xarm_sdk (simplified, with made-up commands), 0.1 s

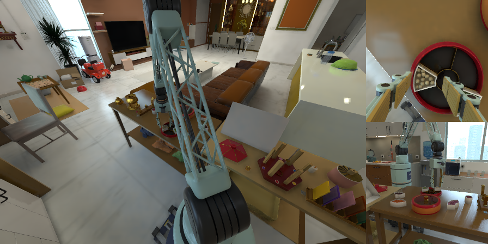R 650 -426 72, 0 0 -100, -71 -71 0, 74. Base. Camera 31 142 796, 46 -61 -64, -80 -60 0
arm.set_servo_cartesian([650.4, -425.7, 72.4, 179.9, -0.1, -45.1])
arm.set_gripper_position(355)
base.move(0.0, 0.0, 0.0)

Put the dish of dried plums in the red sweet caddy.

arm.set_servo_cartesian([629.6, -443.1, 88.3, 179.9, -0.1, -40.7])
